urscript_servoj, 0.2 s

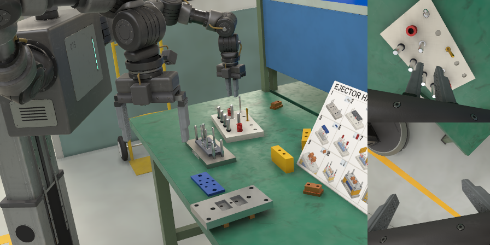R joints 149 51 -136 123 -76 30 -111, 410 -389 1221, 0 0 -100, 99 -13 0, 110. L joints 95 66 -120 69 -68 11 -24, 469 637 959, 0 -1 -100, 88 -48 0, 20. Torso joints 839. Base. Camera 646 -1220 1568, -19 91 -36, 98 16 -11
servoj([2.6021, 0.8978, -2.3692, 2.1490, -1.3226, 0.5265, -1.9425]) # right
rq_move(0) # right
servoj([1.6643, 1.1496, -2.0871, 1.2024, -1.1782, 0.1957, -0.4170]) # left
rq_move(209) # left
set_torso([0.839])
set_base([0.000, 0.000, 0.0000])

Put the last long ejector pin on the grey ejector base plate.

servoj([2.6007, 0.8964, -2.3693, 2.1472, -1.3223, 0.5268, -1.9431]) # right
servoj([1.5855, 1.0474, -2.1433, 0.8482, -1.1339, 0.3664, -0.6169]) # left
set_base([0.000, 0.000, 0.0002])
